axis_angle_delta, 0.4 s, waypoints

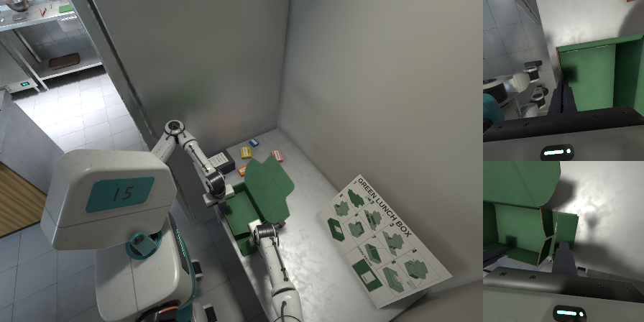R 410 -28 72, 0 25 -97, 0 -97 -25, 0. L 336 184 52, 1 0 -100, 100 1 1, 2. Base. Camera 252 -331 1066, 22 58 -78, 91 -41 -4

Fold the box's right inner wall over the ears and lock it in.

right position: 0.1 2.3 -2.8; rotation: 1.00 0.07 -0.01 5.7; gripper: 0.0
left position: 0.0 -0.1 -1.1; rotation: -0.40 0.91 -0.08 0.4; gripper: 0.0
base: 0.0 0.0 0.0
